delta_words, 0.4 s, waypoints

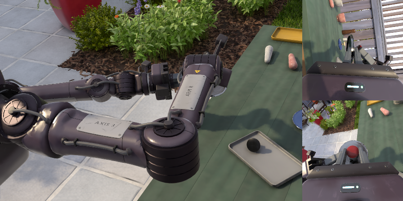R 79 688 1078, 11 56 82, 91 28 -31, 36. L 33 712 1103, 100 -1 -2, -1 -98 -22, 8. Camera 1662, -8 57 82, 99 13 0

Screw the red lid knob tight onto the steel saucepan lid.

R right 1 tipaway 0 close 36 L right 0 tipaway 0 open 26
